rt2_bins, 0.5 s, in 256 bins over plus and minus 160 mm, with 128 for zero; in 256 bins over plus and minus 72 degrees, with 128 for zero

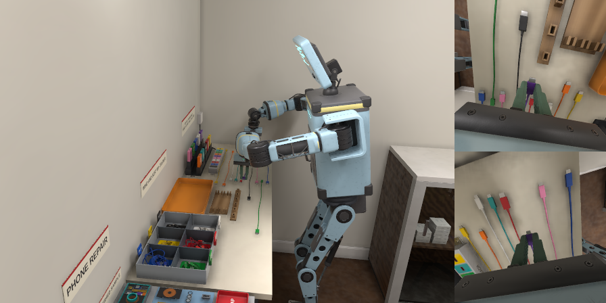R 386 -519 62, 0 0 -100, -100 4 0, 11. L 408 -14 66, 1 0 -100, 100 -5 1, 15. Base. Camera 336 1747 872, 9 -93 -35, -99 -10 3

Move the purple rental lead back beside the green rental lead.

0 123 222 128 128 128 129 255 119 222 128 128 127 129 255 128 128 128
